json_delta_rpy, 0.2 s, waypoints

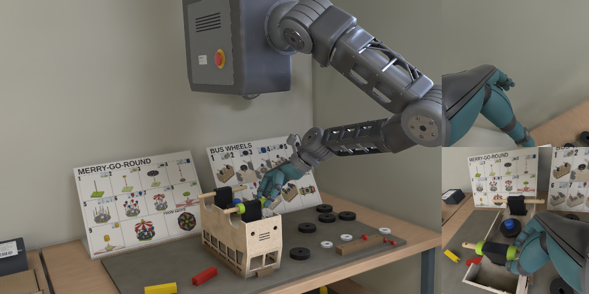R 21 -52 195, -64 -13 -76, 0 98 -18, 16, tips 15 26 124, 15 68 125, 7 45 63, -10 44 55. L 495 190 552, 0 0 -100, -100 0 0, 96, tips 15 12 123, 21 -106 124, 4 -106 125, -13 -107 122. Base. Camera -603 -1075 589, 43 88 -19, 89 -45 -6

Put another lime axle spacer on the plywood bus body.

{"right": {"grip": 0.25, "thumb": {"thumb_x": 0.2, "thumb_y": -6.2, "thumb_z": 0.1}, "index": {"index_x": 0.0, "index_y": 5.9, "index_z": 0.1}, "middle": {"middle_x": 0.0, "middle_y": -1.0, "middle_z": 7.0}, "ring": {"ring_x": 0.0, "ring_y": -3.0, "ring_z": 6.0}}, "left": {"position": {"x": 0.2, "y": -0.2, "z": 0.0}}, "base": {"forward": -0.2, "left": 0.0, "turn_left": 0.0}}
